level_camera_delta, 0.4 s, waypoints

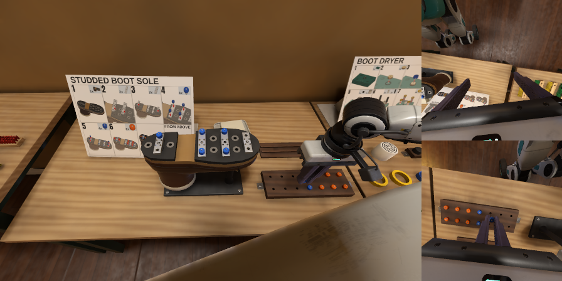R 286 492 237, 0 100 1, -100 0 -2, 13. L -453 218 88, 0 100 0, -95 0 -31, 128. Base. Head -18 52. Camera 1306, 0 79 62, 100 0 0

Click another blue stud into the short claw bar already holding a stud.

R443361502499500500487 L500500500 B500500500 E500500
